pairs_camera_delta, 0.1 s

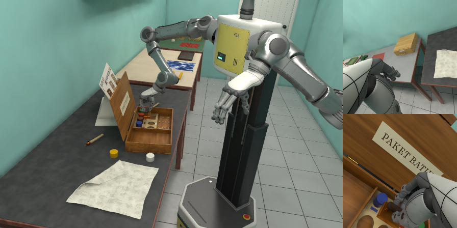R -149 -26 1636, -3 86 51, -100 -6 5, 10, tips 16 36 135, 26 62 136, 6 63 135, -11 46 60. L 191 -2 860, -6 88 46, 86 -19 48, 104, tips 9 10 133, 25 -112 135, 7 -113 135, -11 -113 131. Base. Camera 868, 6 -89 -46

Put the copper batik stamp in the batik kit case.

R: position x=+14 y=-21 z=+47 rotation rx=+0.1 ry=-1.3 rz=-0.7 grip=-10 thumb thumb_x=+2 thumb_y=+17 thumb_z=-6 index index_x=-3 index_y=-9 index_z=-4 middle middle_x=+0 middle_y=-8 middle_z=-4 ring ring_x=+0 ring_y=+0 ring_z=+0 | L: position x=+0 y=+0 z=+0 rotation rx=-0.1 ry=+0.0 rz=+0.0 | base forward=+0 left=+0 turn_left=+0.0
